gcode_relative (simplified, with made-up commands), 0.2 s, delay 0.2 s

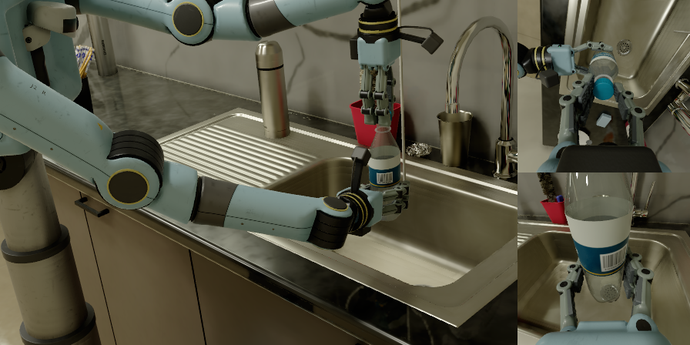R 650 70 101, 50 84 -21, 86 -51 -1, 49. L 643 59 250, 1 0 -100, 49 87 0, 29. Camera 542 -1125 698, -10 91 -41, 99 5 -11

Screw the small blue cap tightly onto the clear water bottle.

T1 G91 G1 X0.0 Y0.0 Z0.0 A0.0 B0.0 C0.0 S44.4
T2 G91 G1 X0.7 Y0.0 Z-1.0 A0.0 B0.0 C0.0 S17.6
